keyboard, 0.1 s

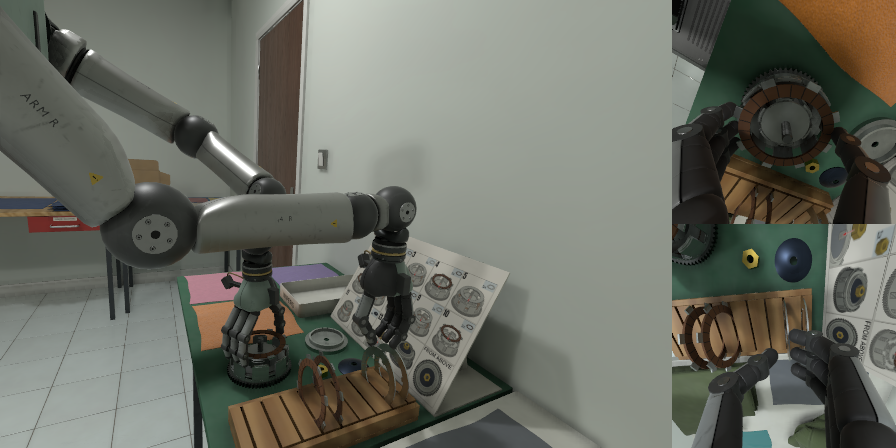R 101 312 571, -1 100 0, 89 1 47, 13, tips 0 -16 145, 23 15 147, 0 15 147, -23 14 147. L -137 393 661, 4 100 4, 54 -5 84, 105, tips 0 65 145, 23 -60 146, 0 -58 147, -23 -60 147. Base. Camera 458, 1 19 98, 100 -7 0

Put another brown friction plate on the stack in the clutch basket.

R> x1 L> x15 thumb 0 2 -1 ring 0 -2 0
